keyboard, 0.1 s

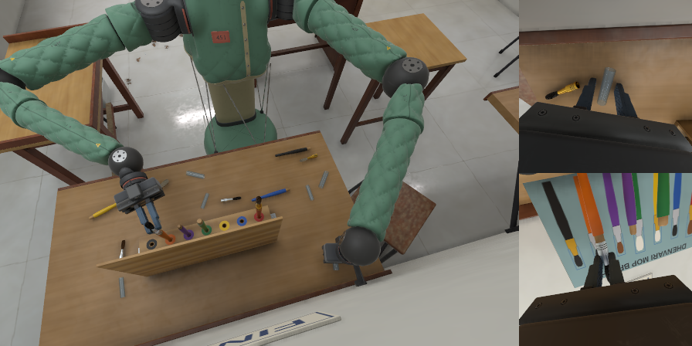R -278 629 164, 49 11 -86, 87 -2 49, 12. L 229 794 108, 0 100 0, -100 0 1, 34. Base. Camera 807, 0 89 45, 100 0 0

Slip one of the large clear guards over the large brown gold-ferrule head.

R> x12
